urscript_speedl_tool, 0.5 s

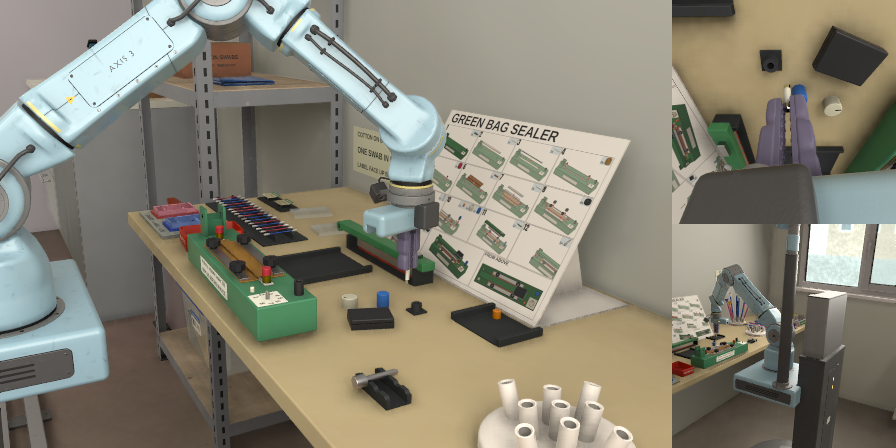R 110 331 949, 1 100 0, -77 0 -64, 5. Base. Camera 417, 0 28 96, 100 0 0

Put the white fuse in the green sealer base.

speedl(in_tool([-0.069, 0.202, -0.083, 0.00, 0.00, 0.00]), a=5)
rq_move(255)
set_base([0.000, 0.000, 0.000])
